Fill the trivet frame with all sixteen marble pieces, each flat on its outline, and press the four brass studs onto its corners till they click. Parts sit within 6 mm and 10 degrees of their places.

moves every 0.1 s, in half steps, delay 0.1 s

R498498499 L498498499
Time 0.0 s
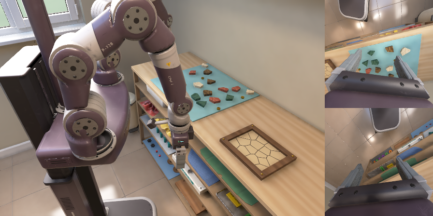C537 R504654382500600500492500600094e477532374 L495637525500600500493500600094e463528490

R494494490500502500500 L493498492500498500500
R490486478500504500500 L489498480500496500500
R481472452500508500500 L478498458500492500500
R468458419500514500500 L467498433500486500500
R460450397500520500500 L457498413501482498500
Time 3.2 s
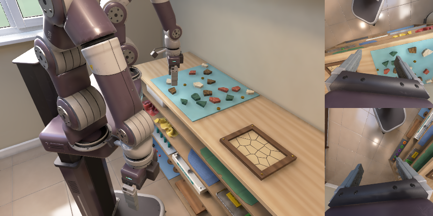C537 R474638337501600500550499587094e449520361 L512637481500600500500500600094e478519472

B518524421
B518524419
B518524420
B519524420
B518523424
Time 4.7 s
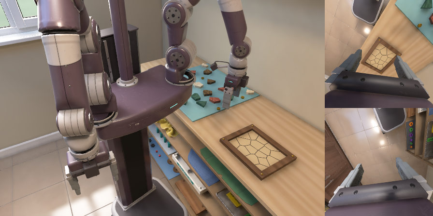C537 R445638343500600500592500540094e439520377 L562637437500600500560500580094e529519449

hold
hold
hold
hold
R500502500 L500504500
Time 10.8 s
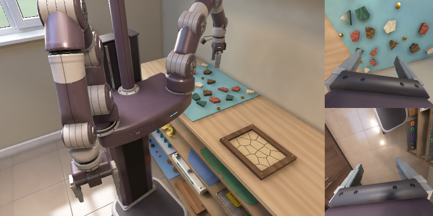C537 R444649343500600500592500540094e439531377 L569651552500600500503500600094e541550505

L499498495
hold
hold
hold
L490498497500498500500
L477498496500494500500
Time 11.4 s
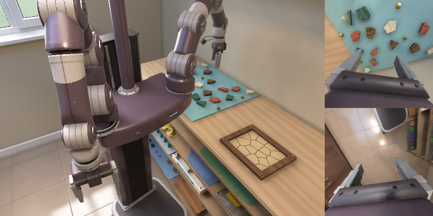C537 R444649343500600500592500540094e439531377 L569651552500600500502500600094e540549505

L451498493500488500500
L431496493500484500500
L422496492500484500500
L423498490500484500500
L443498491499488502500
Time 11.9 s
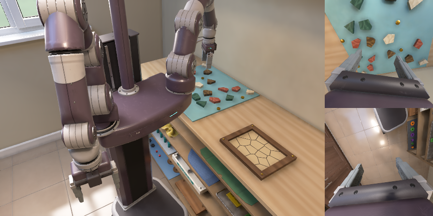C537 R444649343500600500592500540094e439531377 L550651550501600500487500599094e531545503

L466498495501492503500
hold
hold
L499498497
hold
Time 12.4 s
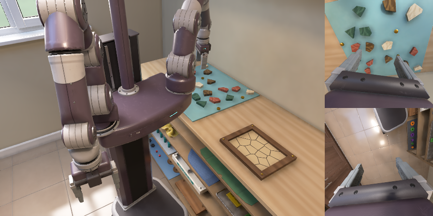C537 R444649343500600500592500540094e439531377 L547651549500600500485500599094e529544503

hold
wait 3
L500500500
hold
L500498500
hold
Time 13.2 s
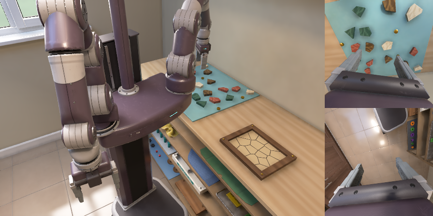C537 R444649343500600500592500540094e439531377 L547651550500600500485500599094e529544503

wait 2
L505498487500488500500
L514498476500474500500
L528498454500450500500
L542498434500426500500
L549498422500410500500
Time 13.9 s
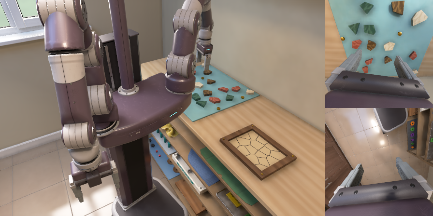C537 R444649343500600500592500540094e439530377 L553651541499600500451500587094e532542498

L552500417499406497500
L551498419499408497500
L546498427498416499500
L533498445498438499500
L521500468498464499500
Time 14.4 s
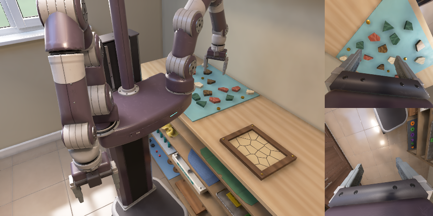C537 R444649343500600500592500540094e439531377 L566650522499600501404499527094e537539488

L508500486498484499500
L500498496
hold
hold
hold
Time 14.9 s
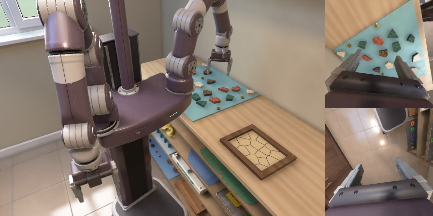C537 R444649343500600500592500540094e439531377 L567650520500600500402500520094e538538487

B497501500
B486502499
B472505499
B459507499
B449509498
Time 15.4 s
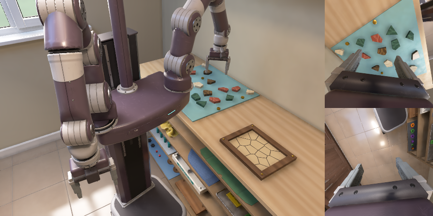C537 R438649355500600500592500540094e434530388 L561650531500600500402500520094e533539497

B443510498
L500500500 B443510498
B446509499
B454508499
B464506499
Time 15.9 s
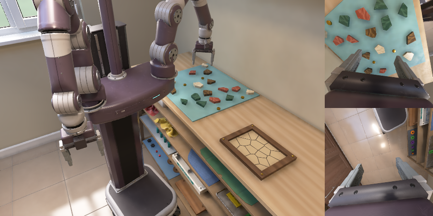C537 R424649380501600500592500539094e420531413 L548651555500600499402500521094e519539522

B478503499
hold
hold
hold
hold
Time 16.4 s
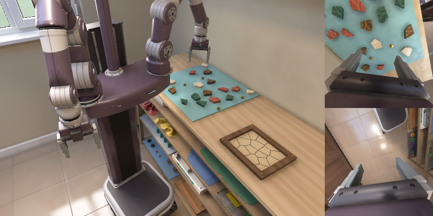C537 R422649383500600500592500539094e417531418 L546650558500600500402500521094e517539526

hold
hold
hold
hold
hold
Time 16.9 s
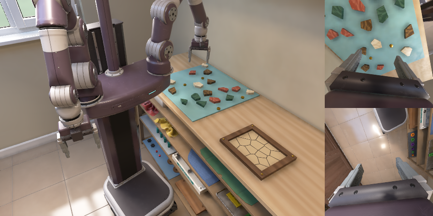C537 R421649384500600500592500539094e417531418 L546651560500600500402500521094e516539527

hold
L503500511503500499472
L507500527505502499500
L517506551508504498500
L526512575511506497500
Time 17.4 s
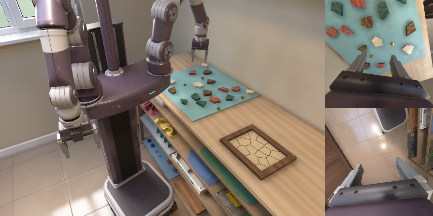C537 R421649384500600500592500539094e417531418 L548651565501600503403500522066e518540529

L533520592514508496500
L534526598516508496500
L534532598516508496500
L535534600519508495500
L535538600519510495500
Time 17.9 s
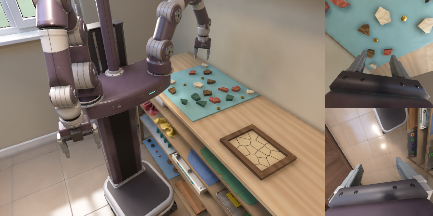C537 R421649384501600500592500539094e417531418 L557659592505599516404500530066e524553543

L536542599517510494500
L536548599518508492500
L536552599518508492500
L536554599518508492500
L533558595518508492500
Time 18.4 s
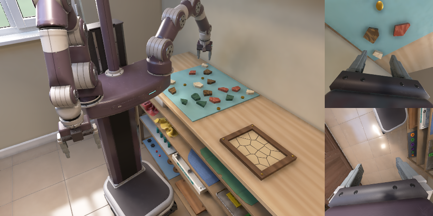C537 R421649384501600500592500539094e417531418 L566674619511595529407500537066e529575556

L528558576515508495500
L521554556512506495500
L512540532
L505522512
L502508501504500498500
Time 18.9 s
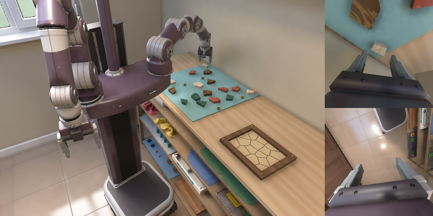C537 R421649384500600500592500539094e417531418 L570687632515593535409500541066e531594562

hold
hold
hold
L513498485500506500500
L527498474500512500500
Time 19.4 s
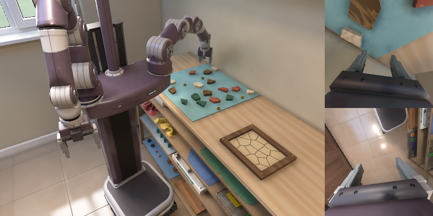C537 R421649384500600500592500539094e417531418 L572687631516592535409500542066e531594562

L524498474500512500500
L515496481500508500500
L509496489
hold
hold
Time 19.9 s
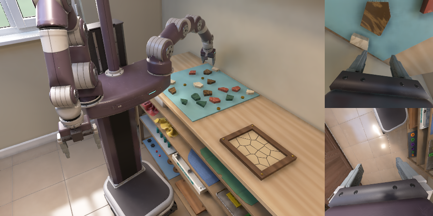C537 R421649384500600500592500539094e417531418 L576687627518592534412500548066e533593560

L498498499
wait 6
L503494490498502499500
L514490480497502501500
L527488465493504505500
L538490450490506506500
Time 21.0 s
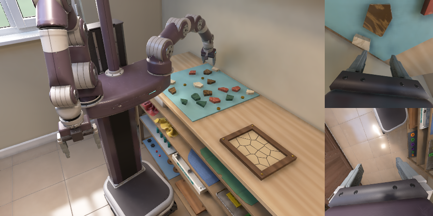C537 R421649384500600500592500539094e417531418 L578686625518593532413500549066e535592559

L538496450490506506500
L532500461493506505500
L519504479
L509506492497500501500
hold
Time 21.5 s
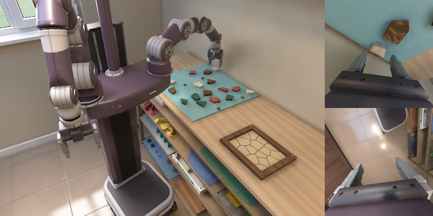C537 R422649384500600500592500539094e417531418 L586686616515595525415500553066e539594556

L500498500
hold
hold
L501508498
L503518499
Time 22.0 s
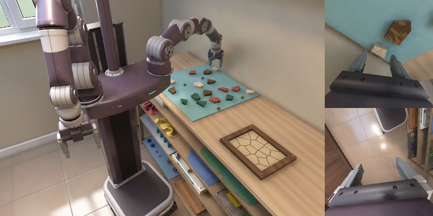C537 R421649384500600500592500539094e417531418 L586687616515596525415500552066e540595556

L501524498
L501524498
L501516498
L499510497
L498504499
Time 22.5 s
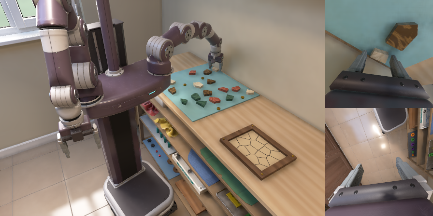C537 R421649384500600500592500539094e417531418 L587693616515596525415500552066e540600556

hold
hold
L499498497500500500480
hold
hold
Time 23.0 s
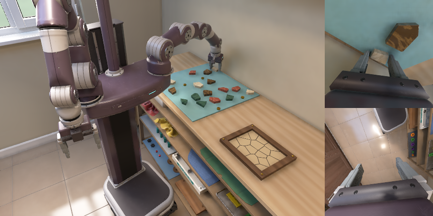C537 R421649384500600500592500539094e417531418 L587693616515596525415500552050e540601556

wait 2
L498498499500500500495
L498496499
L498494499
L499490497
L498482496
L496474495
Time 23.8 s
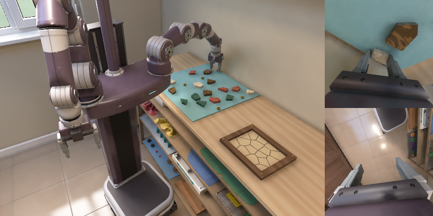C537 R421649384500600500592500539094e417531418 L587691616515596525415500552049e540599556

L488472493
L481476489
L479484488
L481492489
L488496493
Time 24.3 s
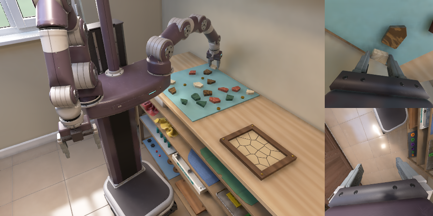C537 R421649384500600500592500539094e417531418 L583687614516596525415500552049e538590556

hold
hold
hold
L501490482
L503480463
L507472431
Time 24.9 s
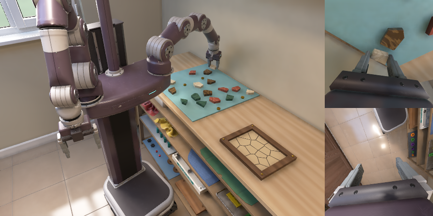C537 R421649384500600500592500539094e417531418 L583686611515596525415500552049e538586554

L512468399500502500500
L515472377
L516480371499504502500
L515490368
L515496368499504502500
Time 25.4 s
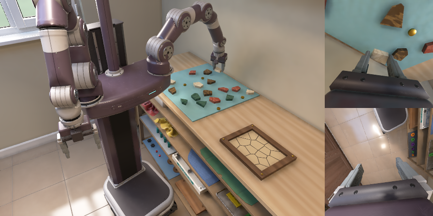C537 R421649384500600500592500539094e417531418 L587680583516595525416500554049e543570537

L515500368
L517500369498504499500
L515500368
L515500368
L515500368500504500500
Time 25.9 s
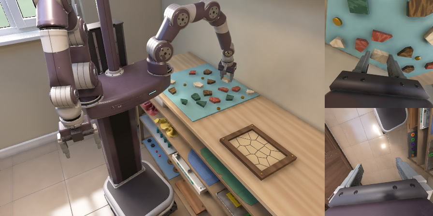C537 R422649384500600500592500539094e417530418 L592680547517595525417500556049e546567516

L515500368
L515498368497504501500
L515498368497504501500
L517500369498504499500
L517500369498504499500
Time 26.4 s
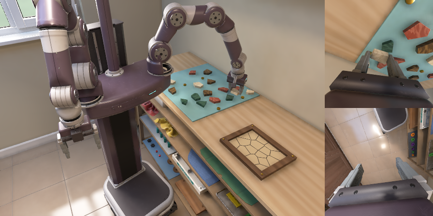C537 R422649384500600500592500539094e417530418 L597680512517595525419499559049e547567495

L515500368
L515498368497504501500
L515498368
L516498367498504499500
L517498369498504499500
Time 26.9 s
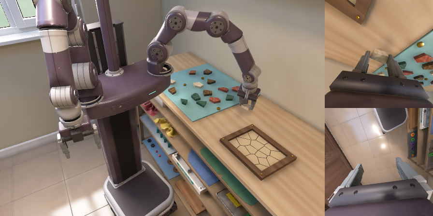C537 R422649384500600500592500539094e417530418 L602680478518595524421499561049e548572475

L517500369498504499500
L516508371
L514514374497504501500
L511520396
L508522422
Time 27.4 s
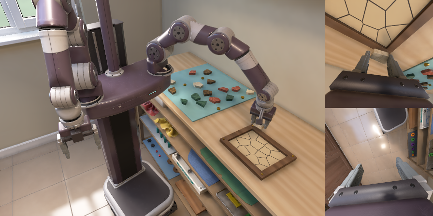C537 R422649383500600500592500539094e417530418 L607682444518596524423499564049e550585457

L504520456497502498500
L503514483
L499506497
hold
hold
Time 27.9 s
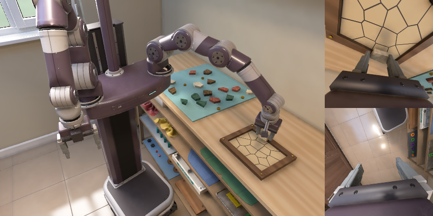C537 R421649384500600500592500539094e417530418 L608687436519596522424500565049e550590454

hold
hold
L499498502
L500498504
hold
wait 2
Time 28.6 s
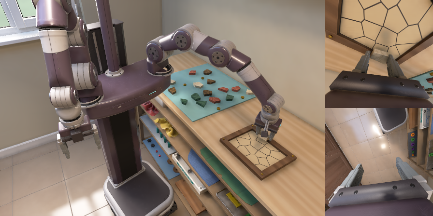C537 R422649383500600500592500539094e417530418 L608687436519596522424500564049e550591455

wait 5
L497498501
L496504500
L494508499501500498500
L495508501
L496508502
L497510501
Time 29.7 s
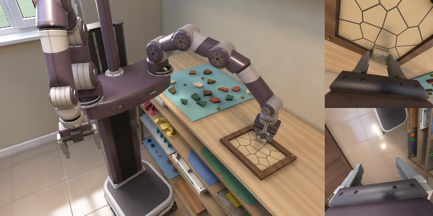C537 R421649383500600500592500539094e417530418 L607689436519596523424500565049e550592454

L499510502
L499508502
L499508502
L499508502
L501504503
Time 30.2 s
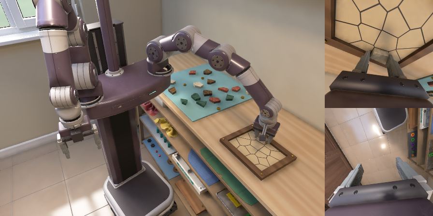C537 R422649383500600500592500539094e417530418 L607692436519596523424500564049e550595454

hold
hold
hold
L497498501500500500514
L497498501500500500505
hold
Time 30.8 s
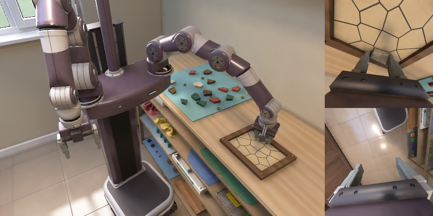C537 R421649383500600500592500539094e417530418 L608693436519596523424500564063e550595454

hold
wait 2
L499492502
L499480502
L499466506500502500505
L500454521499504502500
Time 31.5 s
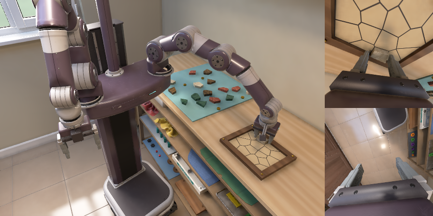C537 R422649383500600500592500539094e417530418 L608690436519596522424500565056e550592454

L505450547499508502496
L513458579498516503500
L517472604497522505500
L518486618496524507500
L517496623496526507500
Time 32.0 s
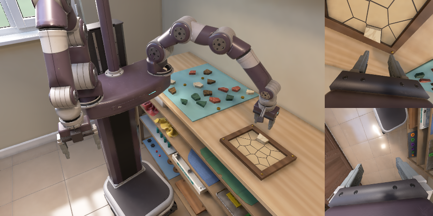C537 R421649384500600500592500539094e417530418 L611680455520597517434500575056e552577469

L519498624497526505500
L518498626497526505500
L517498623499526506500
L518498621499526506500
L516498625499526506500
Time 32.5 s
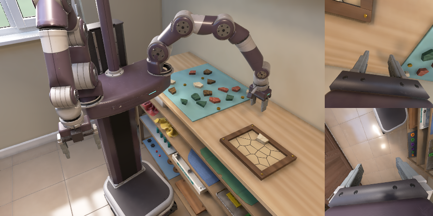C537 R422649384500600500592500539094e417531418 L616680488517598509454500589056e556574491

L517498623499526506500
L518498621499526506500
L519502624500526504500
L517510623500526504500
L514518612500524504500
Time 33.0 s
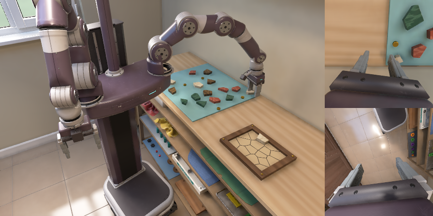C537 R422649384500600500592500539094e417531418 L621681522513599503477500597056e560581512

L511524589501518503500
L507524560502512504500
L503518527
L501512505503502499500
hold
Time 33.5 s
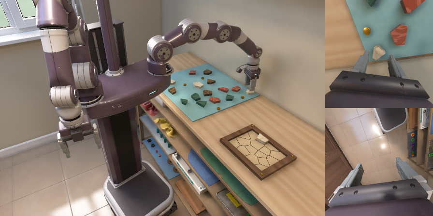C537 R422649384500600500592500539094e417531418 L623687539510600501489500599056e561592520

hold
hold
hold
L499506502500502500500
L499516502
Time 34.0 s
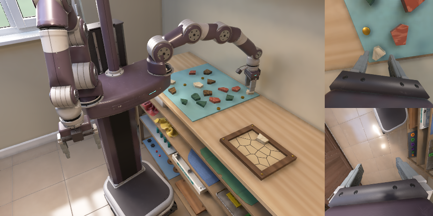C537 R422649384500600500592500539094e417531418 L623688539510599501490500599056e562593520

L499522502
L497522501
L498516499
L498510499
L498504499
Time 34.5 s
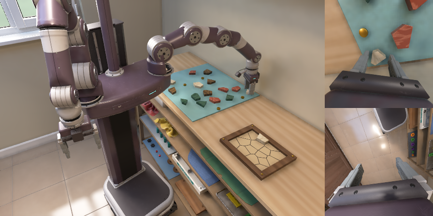C537 R422649384500600500592500539094e417531418 L623694539510599501490500600056e562598520

hold
hold
L497498501498502499480
hold
L498498499500500500500
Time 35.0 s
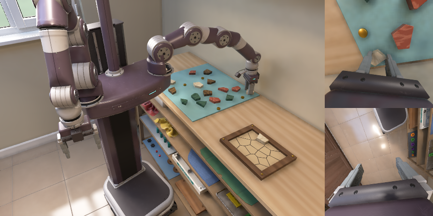C537 R422649384500600500592500539094e417531418 L623694540510599501491500600039e562598520

L498498499
L498498499500500500496
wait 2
L498496499
L498490499
L498480499
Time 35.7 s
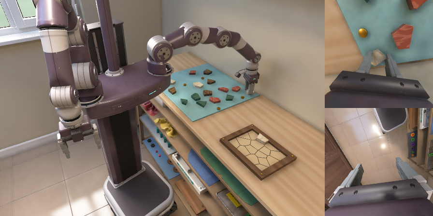C537 R422649384500600500592500539094e417531418 L623693539510599501491500600039e562598520

L496474500
L490472497
L483476493
L482484492
L486492492
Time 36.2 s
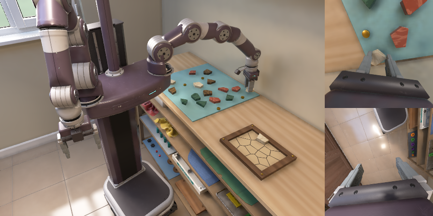C537 R422649384500600500592500539094e417531418 L621688538511599501491500600039e561590520

L490496494500500500500
hold
hold
hold
L496490486
L492482466500502500500
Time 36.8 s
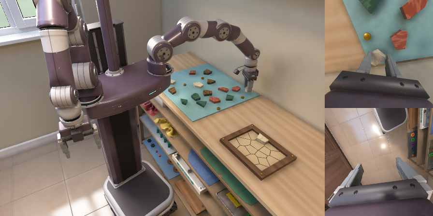C537 R422649384500600500592500539094e417531418 L620688537510599501491500600039e560588519

L484472431500506500500
L476466401500508500500
L472470383500508500500
L471478373499508502500
L472488371499510502500
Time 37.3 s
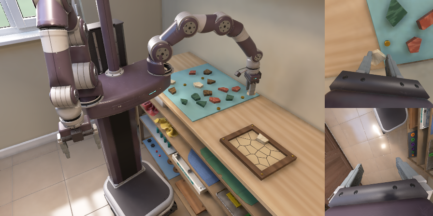C537 R421649384500600500592500539094e417531418 L616681514511599501497499600039e558575504

L473494370497510501500
L472498371497510501500
L472498371499510502500
L470498370499510502500
L472498371498508499500
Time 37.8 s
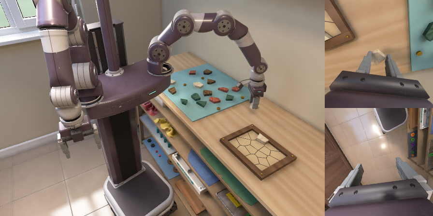C537 R422649384500600500592500539094e417530418 L609680479510599500506499600039e555572484

L472498371498508499500
L472498371497510501500
L473498370497510501500
L471500373497510501500
L472506371498510499500
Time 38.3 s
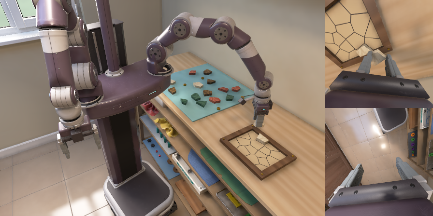C537 R422649383500600500592500539094e417530418 L603680444510599499514499599039e550575464

L474516377498510499500
L479524396498508499500
L485526425
L492522458498502499500
L496516484
